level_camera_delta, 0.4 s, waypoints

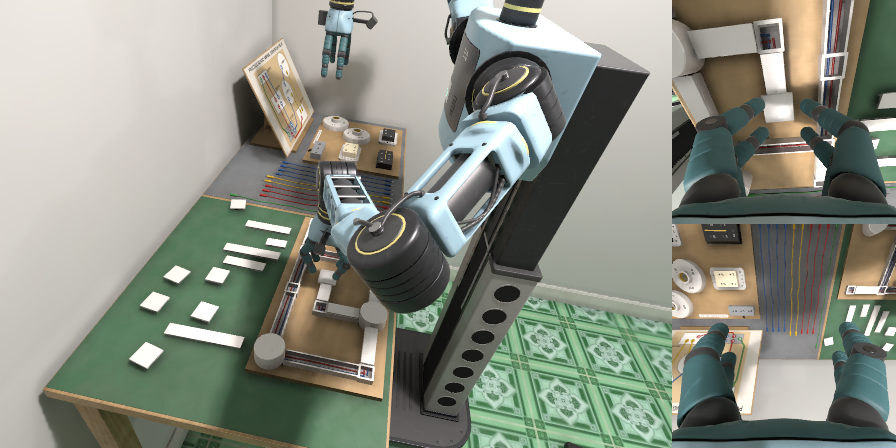R 30 297 1049, 0 100 0, -15 0 -99, 112, tips 19 -66 131, 19 66 131, -19 66 131, -19 -66 131. L 41 591 607, 0 100 0, -96 0 27, 36, tips 19 24 131, 19 -28 132, -19 -26 132, -19 28 132. Base. Camera 658, 6 62 79, 99 -10 0

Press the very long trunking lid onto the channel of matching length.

R500500500500500500500 L459491521500540500496t500500500i500503499m500502500r500496499 B500500500
